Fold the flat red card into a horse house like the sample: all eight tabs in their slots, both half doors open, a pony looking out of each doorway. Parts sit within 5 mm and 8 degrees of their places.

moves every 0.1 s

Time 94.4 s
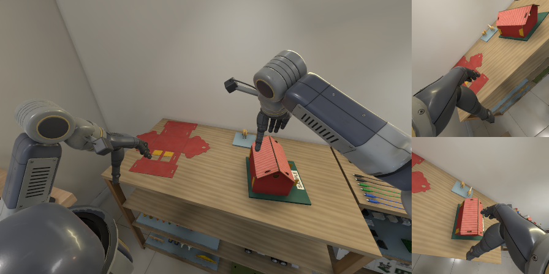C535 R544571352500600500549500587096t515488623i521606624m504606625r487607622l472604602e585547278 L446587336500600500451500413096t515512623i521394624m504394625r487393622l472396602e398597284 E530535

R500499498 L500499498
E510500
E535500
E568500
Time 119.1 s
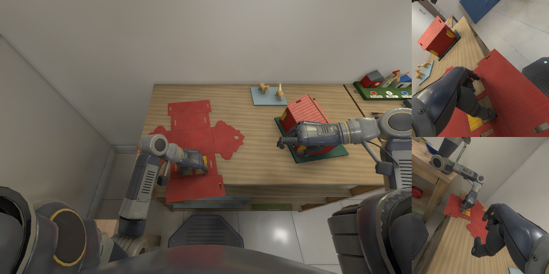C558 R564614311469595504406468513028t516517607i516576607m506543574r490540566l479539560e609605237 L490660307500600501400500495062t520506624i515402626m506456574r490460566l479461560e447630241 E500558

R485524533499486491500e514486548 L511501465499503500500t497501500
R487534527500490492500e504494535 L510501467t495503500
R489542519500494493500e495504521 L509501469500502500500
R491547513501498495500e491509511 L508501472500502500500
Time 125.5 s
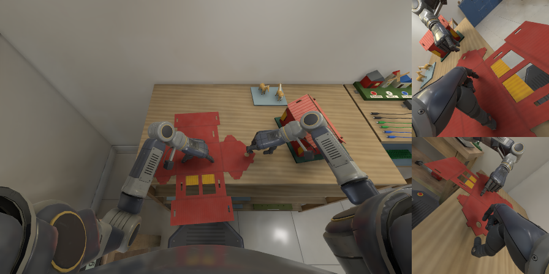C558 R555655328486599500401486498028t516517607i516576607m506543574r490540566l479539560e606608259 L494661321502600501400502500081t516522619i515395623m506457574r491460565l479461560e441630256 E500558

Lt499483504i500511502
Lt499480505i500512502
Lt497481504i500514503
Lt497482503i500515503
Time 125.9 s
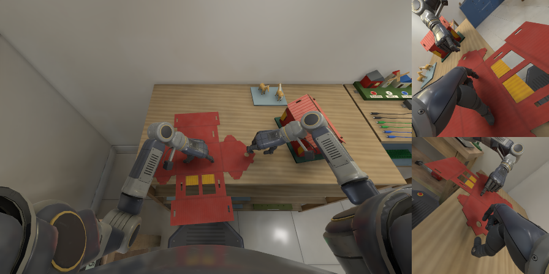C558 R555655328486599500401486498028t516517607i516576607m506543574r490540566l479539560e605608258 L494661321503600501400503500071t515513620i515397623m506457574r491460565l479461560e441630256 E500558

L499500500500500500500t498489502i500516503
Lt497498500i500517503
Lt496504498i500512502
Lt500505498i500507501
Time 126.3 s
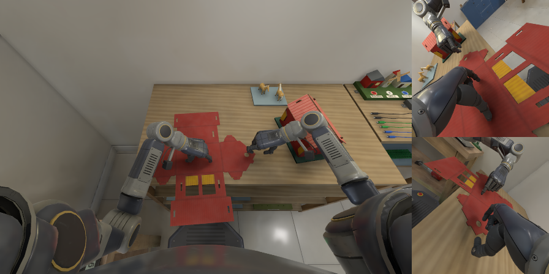C558 R555655327486599499401486498028t516517607i516576607m506543574r490540566l479539560e605608258 L494660321504600501400504500060t511507621i515408626m506457574r491460565l479461560e441630255 E500558

Lt500502500i500506501
Lt502498504i501504501
R498503500500499500500 L498508498500500503500t504495501
R496508502500498500500 L497515497499500505500t505491501i501502501
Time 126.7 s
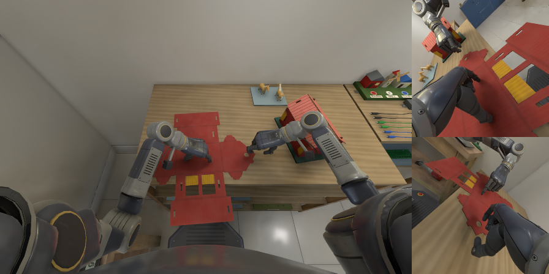C558 R555656328486599499401486498028t516517607i516576607m506543574r490540566l479539560e605608258 L494660321503600501400503500063t511510622i515409626m506457574r491460565l479461560e441630255 E500558

R494513504500497499500 L497517496t505490501i500501500
R492517506500496499500 Lt505490501i500502500
R494516506500497500500 L500517497498500504500i501503500
R497511504 Lt507492501i501504501
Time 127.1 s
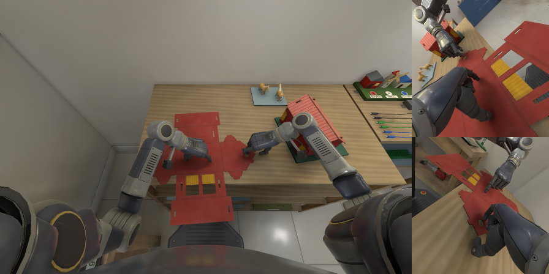C558 R553662330487599499401487493028t516517607i516576607m506543574r490540566l479539560e603609263 L493660322501600501400501500059t513504623i515404625m506457574r491460565l479461560e441629257 E500558

R497506501
R496502500 Lt506494501
R495501500
R494501500
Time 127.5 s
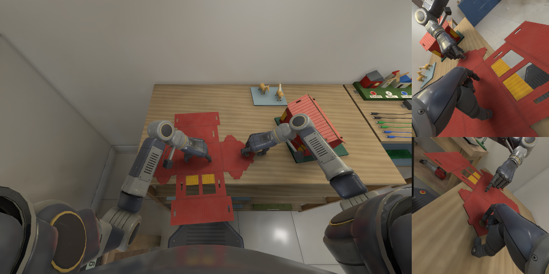C558 R551664330487599499401486493028t516517607i516576607m506543574r490540566l479539560e602610264 L493660322501600501400501500057t514502624i515405626m506457574r491460565l479461560e441629257 E500558

R493501500 Lt506495501
R493501500
R495501500 Li500502500
hold
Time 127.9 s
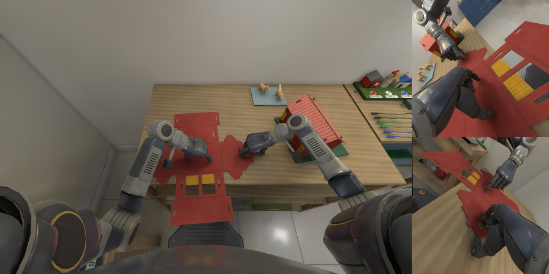C558 R549663330487599499401487493029t516516607i516576607m506543574r490540566l479539560e602610264 L493660322501600501400501501057t514503624i515406626m506457574r491460565l479461560e441629257 E500558

R496497499 Lt507494502i501501500
R496492499
R496487500500500502500t501502499e504496501
R495483500500500503500t501503498 Li500500501
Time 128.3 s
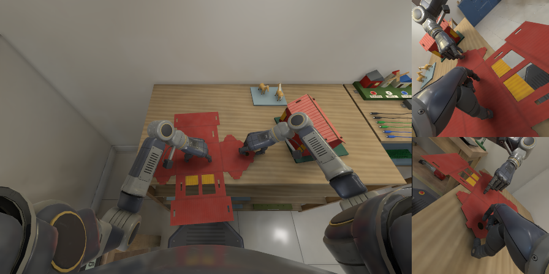C558 R549661330486599499401486493030t516515608i516576607m506543574r490540566l479539560e602610263 L493659322501600501400501501057t515503624i515406625m506457574r491460565l479461560e440629257 E500558

R493480499499500504500 Lt506493501i500499500
R491477498499499505500t500504498 Li500499500
R488476498499499507500 Li500498500
R485475498499500509500
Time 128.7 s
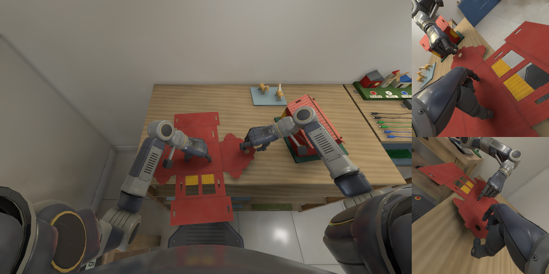C558 R547651330479598499402479493030t517515607i516576607m506543574r490540566l479539560e603609264 L493660322501600501400501501057t515503624i515406626m506457574r491460565l479461560e440629257 E500558

R481475498499500509500t499505498 Lt506493501
R476477497499499509500t499505498e498501503 Li500497499
R470478497499499507500
R465480496499499506500t499505498 Lt506492501i500496499
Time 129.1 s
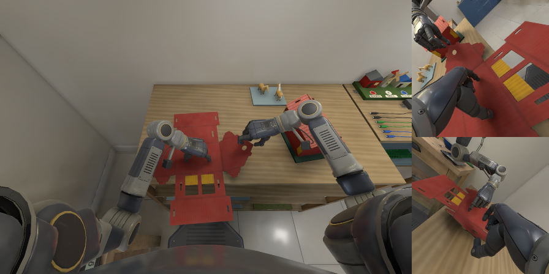C558 R540639330470595499405470494029t516516607i516576607m506543574r490540566l479539560e603608265 L492660322501600501400501501058t515504624i515406626m506457574r491460565l479461560e440629257 E500558

R459484496t499505498
R454489496 Lt507491502i500495500
R451496496e490504514
R452501497t501496502e489504515 Li501495499
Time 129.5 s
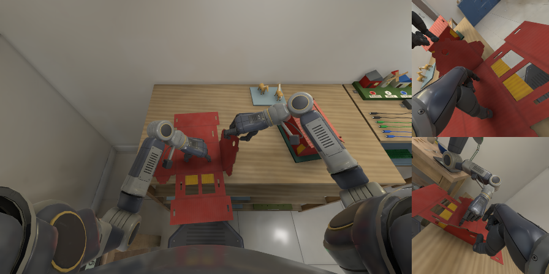C558 R525628329467594499406467493019t514526602i516576607m506543574r490540566l479539560e601608271 L493660322500600502400500501056t514502625i514405626m506457574r491460565l479461560e440629258 E500558

R456506498t502492504e487505514 L500518497498499502500i501495499
R461498499499500502500t501495502e488503514 Lt508494501
R466499498t501496501e488502513
R470502497t500497501e489502511 Lt507496500
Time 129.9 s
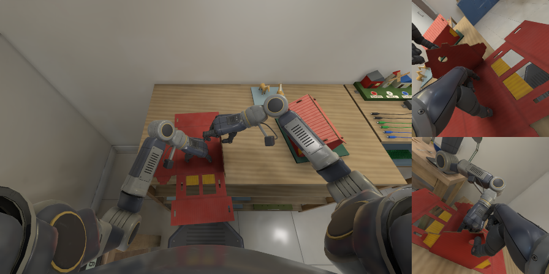C558 R508630327467594497406466493028t516517607i516576607m506543574r490540566l479539560e597609277 L493659322500600501400500500056t515500625i515403626m506457574r491460565l479461560e441629257 E500558

R473504498
R476505498 Lt508496500
R484504499
R494502500 Lt508497501i500497499
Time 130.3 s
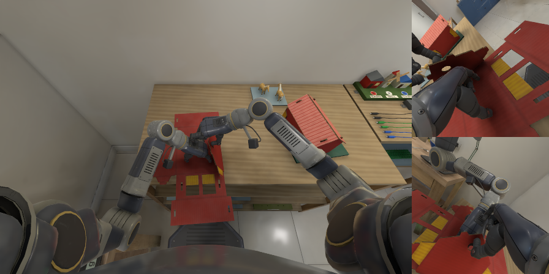C558 R498631326467594497406467493031t517514607i516576607m506543574r490540566l479539560e593609280 L493659322500600501400500501056t515501624i515404626m506457574r491460565l479461560e441629257 E500558

Rt500503499
hold
Rt499504499
hold
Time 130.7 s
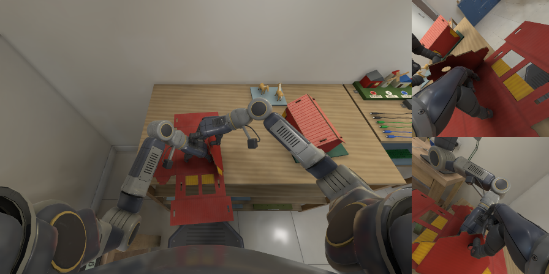C558 R498631326467594498406467493030t517515607i516576607m506543574r490540566l479539560e592609281 L493659322500600501400500501057t515503624i515405625m506457574r491460565l479461560e440629257 E500558

R504498500500500500500t499504499 Li500495499
R515492501500500499500 Li499494499
R522487502500500497500t499503498
R524484502500500495500t499502499e515486503
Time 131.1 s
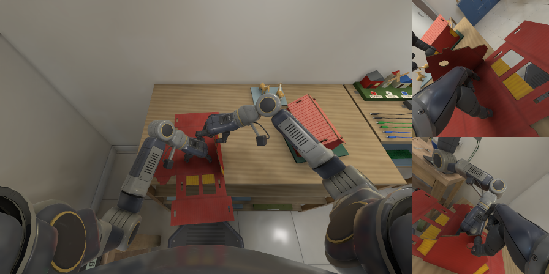C558 R505627326470595498405470493026t516519606i516576607m506543574r490540566l479539560e596608279 L493659322500600501400500501056t515501625i515404625m506457574r491460565l479461560e441629257 E500558

R520480502500499493500e515480510 L500508496
R515476502501499491500e512477515 L498495496
R508482501501500493500t500499500e507483512 L498491496t505498500
R502492498t501498501 L498492497t497502500i500502501
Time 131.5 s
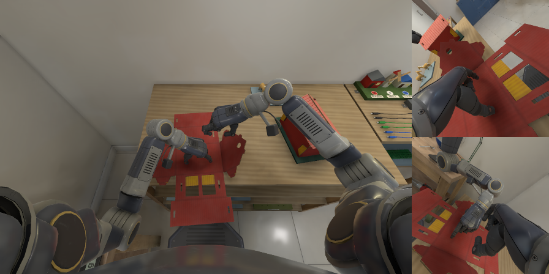C558 R511619326480598499402479493026t515519606i516576607m506543574r490540566l479539560e600599283 L492657319499600500400499500056t522499625i514399624m506457574r491460565l479461560e440629256 E500558

R500498497 Lt494504499i501504501
Lt494503500
Rt500499500 Lt496502499
hold
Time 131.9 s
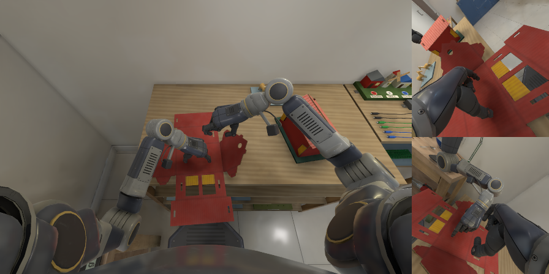C558 R511619326480598499402480493028t516517607i516576607m506543574r490540566l479539560e600599284 L492657320499600500400499500058t515502624i515403625m506457574r491460565l479461560e441629256 E500558

hold
R500502499
hold
hold
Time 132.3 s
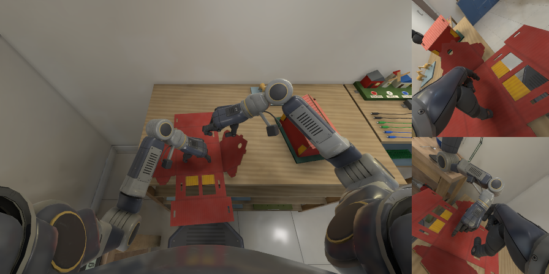C558 R511620326479598499402479493028t516517607i516576607m506543574r490540566l479539560e600600283 L492657319499600500400499500058t515503624i515403625m506457574r491460565l479461560e441629256 E500558

hold
Rt499495505i499506507 L495482500500500499500t500494500i500506500
R498501497t499491512i499513517 L487467500500499498500t501490496i500512492
R488503489503500496500t499483516i499518516 L469474501500498497500t500487488i500512489
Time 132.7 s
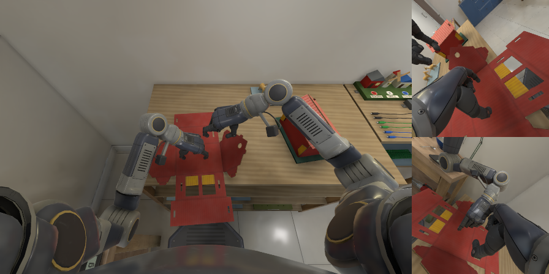C558 R510620326480598499402480493041t515510616i515588621m506543574r490540566l479539560e600600283 L488648320501600500400501499044t516494622i515415621m506457574r491460565l479461560e440629258 E500558

R478506481507501492500 L453490501500498495500t501488484i501511484
R474509477510501491500t501492505 L445498501500498494500t500495491i500503493
R474512477510501491500 L444500501500497495500t500496493i500503494
R478520480511501492500t501498500e491501508 L445501502500497495500t500497498i500502500
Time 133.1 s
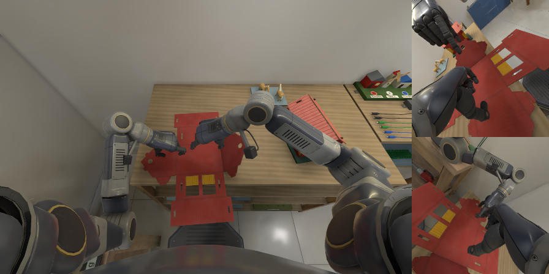C558 R500625317494599514400495492056t516499624i515597625m506543574r490540566l479539560e598599287 L465647321509600501401509494031t516485608i516422609m506457574r491460565l479461560e439629254 E500558

R483529484512500494500t499498500e493508500 L446504502500498495500t500488497i501511498m500500497r499500498l500500498
R490535489512500498500t499499500e496516487 L448512500500499497500t500498500i500502499m500500499r499500500l500500499
R495540493512500500500e500520476 L451520498500499498500t501490497i502510495m500500498r500500499l500500498
R499542496512500500500e502519472 L454525497t500505499i499495499m500500502r500500502l500500501
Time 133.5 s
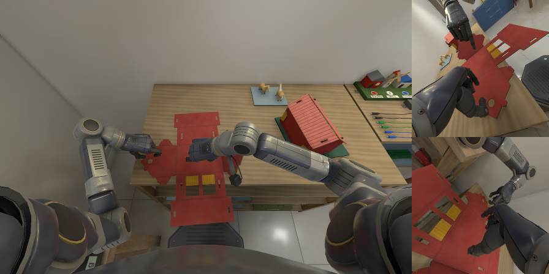C558 R496641314498595531400500492058t515497624i515596626m506543574r490540566l479539560e596605282 L442653321515599501401515492017t516476606i517431606m506457572r490460565l479461558e435629255 E500558

R501542498511500500500e503516472 L459527496
R501538499508500501500 L476518497t500507501i499493501
R501533499506500501500 L493506499
R501526499 Lt500501500
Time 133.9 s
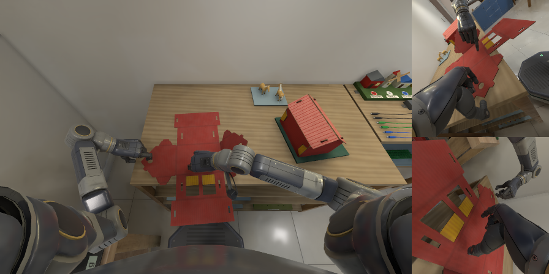C558 R497657314497591542400500492058t515497624i515596626m506543574r490540566l479539560e597611272 L433660320515599501401515492028t516483607i516423607m506457574r490460566l478461560e433628256 E500558

R501519499501500500500
R501517499
R501518500
R503518502 L500500500
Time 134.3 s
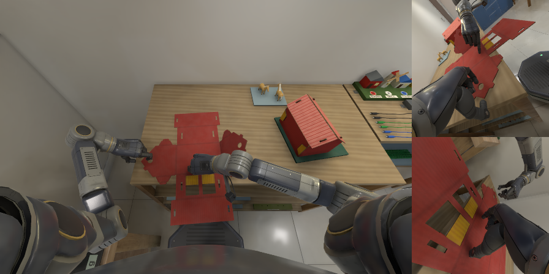C558 R495660315495590544400499493060t510494623i511594625m506543574r490540566l479539560e596612272 L433659321514599501401514492029t516483607i516423607m506457574r490460566l478461560e432628258 E500558

R503518503t506504501i505503500
Rt507505501
Rt508505502i506503500
Rt509506502i507504500
Rt510507502i508504500
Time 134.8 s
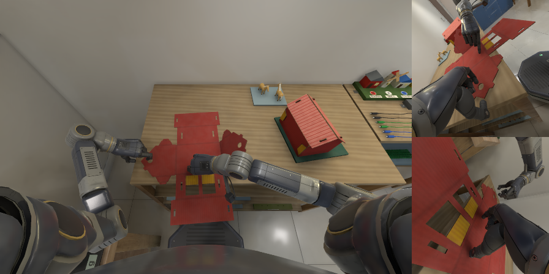C558 R495660314496590544400499493060t510494623i512594625m506543574r490540566l479539560e596613271 L433659321514599501401514492029t516483607i516423607m506457574r490460566l478461560e432628258 E500558

Rt511507502 L499500502
Rt512508502i509504500 L499501503
R503518503t512508502
Rt513509502i509504501
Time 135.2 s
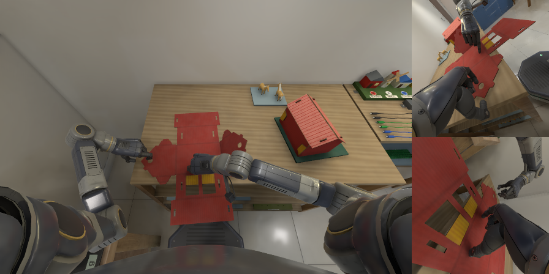C558 R496660315496590544400499493060t512495624i513595625m506543574r490540566l479539560e596613271 L433659322514599501401514492029t516483607i516423607m506457574r490460566l478461560e432628258 E500558

Ri509504501 L500500502
Rt513510502
Ri509504500 L500503502
Rt509507501i506502500 L502509502
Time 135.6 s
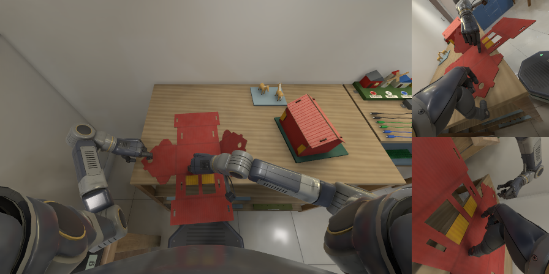C558 R496660315496590544400499493059t513496624i514596626m506543574r490540566l479539560e596612271 L433660322514599501401514492029t516483607i516423607m506457574r490460566l478461560e432628258 E500558

Rt504510502i502494501m500500499r500500499l500500498 L502512502
Rt503516502i501487502m500500497r500500497 L501510502
Rt503518502i502486502l501500497 L502506501
Rt505518502m500500497r500500497 L504502501
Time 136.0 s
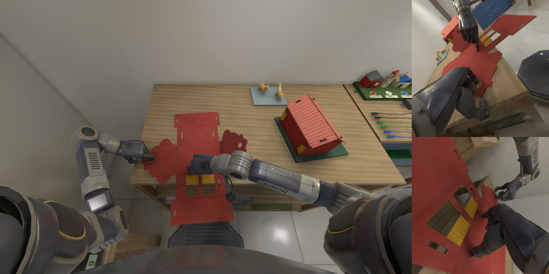C558 R495660314495590544400498493058t509495624i511593626m506543572r490540563l479539557e596612271 L434663322514599501401514492029t516483607i516423607m506457574r490460566l478461560e433628257 E500558

Rt506523502i504482501m500500497r500500497l501501497 L506502502
Rt506523502i504481501m500500497r500500497 L506502502
Rt507522502i504482501m500500497r500500497l500500498 L506501502
Rt508516501i504486501m500500497r500500497l500500498 L506501502
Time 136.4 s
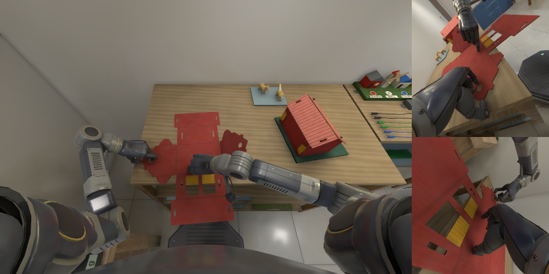C558 R495660314494590544400497492052t506501624i511592626m506543568r491540560l479540554e596612271 L437663322514599501401514492029t516483607i516423607m506457574r490460566l478461560e434628257 E500558

Rt509512501i504490501m500500497l500500498 L505501501
Rt509509501i504492501m500500497r499501498l500501498
Rt509505502i504495501 L503499501
Rt509503502i504497501m500501499r500501499l500501499 L503494501t500498499
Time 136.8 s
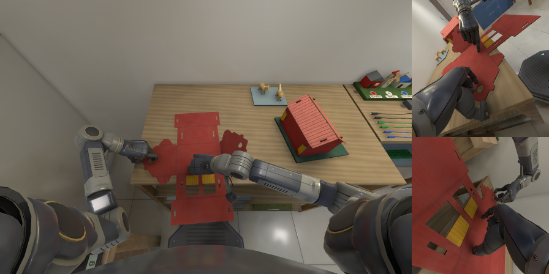C558 R495660314494590544400497492052t506501624i512592625m506544564r490541558l479541552e597612271 L438663322514599501401514492030t516485607i516423607m506457574r490460566l478461560e434629257 E500558

Rt509502502i504499501m500501501r500502500 L504488501
Rt509500501i504500501m500500502r500501502l500500502 L505484501500500498500t500497499
Ri504501500m500500503r500500503 L506482501500500496500
Rt509499500m500500504r500499503l500499503 L508480501500501495500t499496498
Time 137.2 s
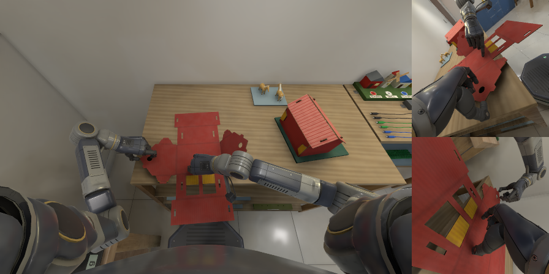C558 R495660314494590544400497492052t506501624i512592625m506544567r490541560l478541554e597612271 L439655322517598502402517492031t516485608i516423607m506457574r490460566l478461560e434628258 E500558

Ri504502500r500499503 L511478502500501494500
Rm500500503l501499502 L514476502500501492500
Ri503503501r500500502l501499502 L517476502500501491500t499495497e495499500
Rt508499501m500499502 L521477502500500491500e496499499
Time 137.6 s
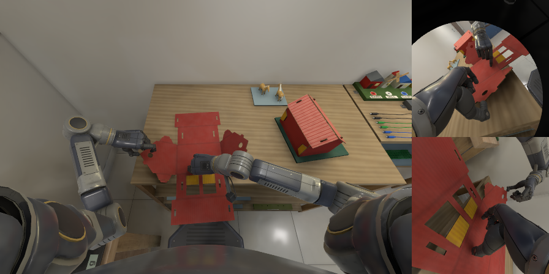C558 R496660315494590544400497492053t506500623i512592626m506544570r490541563l479539557e598612271 L443644323527596503404527492030t516485607i516423607m506457574r490460566l478461560e432628259 E500558

Rr500500501l500500501 L527479502500501492500t499494497e501501499
Rm500500501r500500501l500500501 L533481503500501494500t499495498
Rm500500501 L539484504499501495500
Rr500500501 L544489504
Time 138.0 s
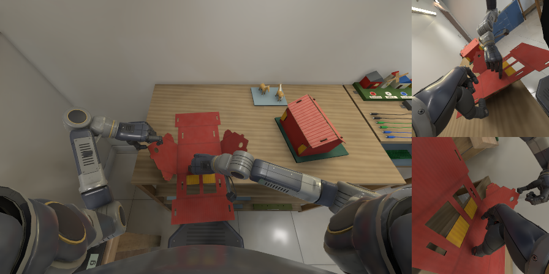C558 R496660315493589544400497492052t506500624i512591626m506543572r490541564l479539558e598612272 L454632324533594504406533492023t515478604i516423607m506457574r490460566l478461560e432627261 E500558

Rt509499501 L547495505
Rl500500501 L548500506t501504502
L546504506t502507504
Rm500500501 L543507506t502510504
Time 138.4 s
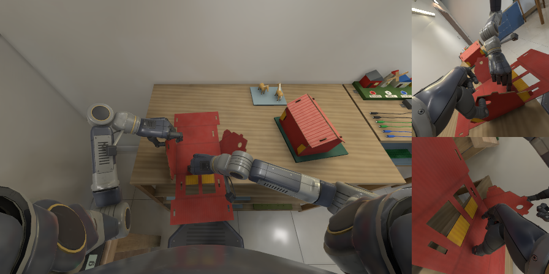C558 R495660314494590544400497492051t506502624i511593626m506543572r490541564l478539558e596612271 L472629325533594502406533493026t516481606i516423607m506457574r490460566l478461560e434628261 E500558

L536501505t501506502
L530501503501500499500
L527504502
L525506503
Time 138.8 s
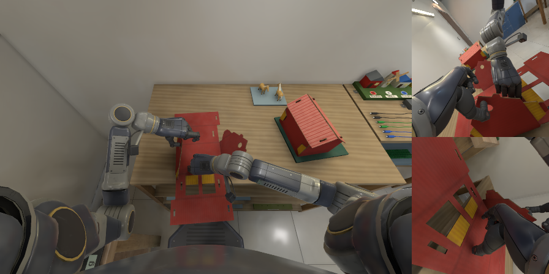C558 R495660314494590544400497492051t506502624i511593626m506543573r490541564l478539559e596612271 L486630326534594503406534493031t517486607i516423607m506457574r490460566l478461560e437628261 E500558

L518505503
L508503502t499499499
Lt499497499
hold
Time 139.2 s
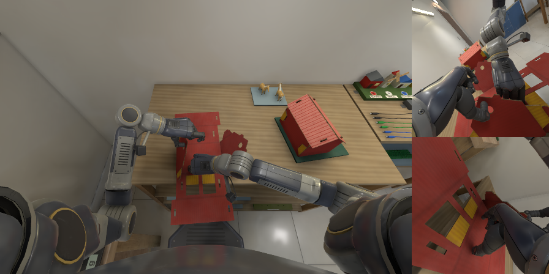C558 R495660314494590544400497492052t506501624i511592626m506543573r490541564l478539559e597612271 L489631326534594503406534493031t517486607i516423607m506457574r490460566l478461560e438628261 E500558

Lt499496499
hold
L497499501t499496498
L486493500500501501500t498495498
L478488500500500503500
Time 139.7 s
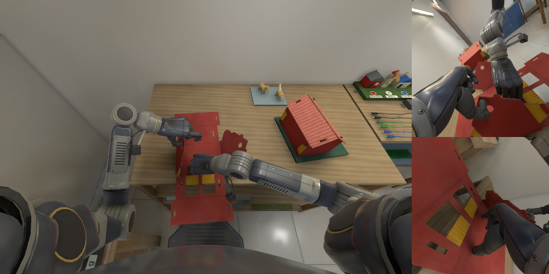C558 R495660314494590544400497492052t506502624i511593626m506543573r490541564l478539559e596612271 L484629326533594503406533493027t515481606i516423607m506457574r490460566l478461560e437628261 E500558

L476485500499500505500
L479481500499500506500
L483477501499500508500t500501500
L489481501499500508500
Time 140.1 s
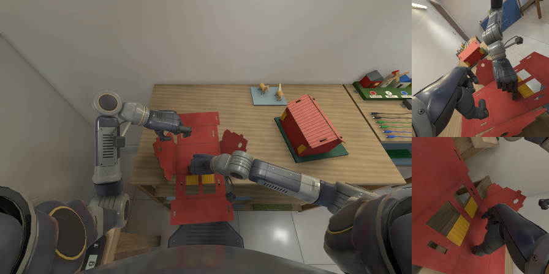C558 R495660314494590544400497492052t506502624i511593626m506543573r490541564l478539559e596612271 L476620325523597503403523492026t515481606i516423607m506457574r490460566l478461560e433626268 E500558

L496492501t501502501
L499499501t501502501
hold
hold
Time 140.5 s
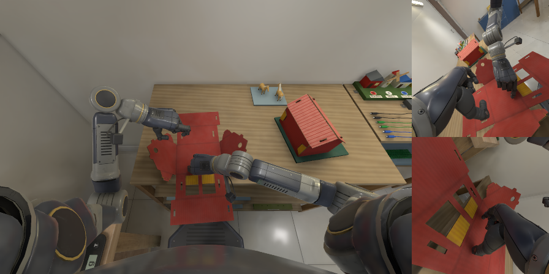C558 R495660314494590544400497492052t506502624i511593626m506543573r490541564l478539559e596612271 L475619325521598502402521492028t516483607i516423607m506457574r490460566l478461560e431625270 E500558

L497503511499492501500
L494504520499484502500
L493504523499482502500
L493504523499481503500
